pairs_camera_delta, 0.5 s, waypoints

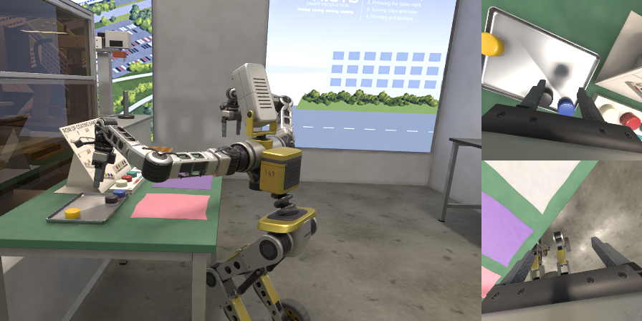R -50 -142 1782, -5 97 22, 59 -15 79, 110. L -528 77 1250, -22 96 19, -19 -23 95, 61. Base. Camera 460, 5 -97 -22

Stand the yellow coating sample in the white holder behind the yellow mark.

R: position x=+0 y=+0 z=+0 | L: position x=-16 y=+39 z=-166 rotation rx=+0.1 ry=-19.4 rz=-3.3 | base forward=+0 left=+0 turn_left=+0.0
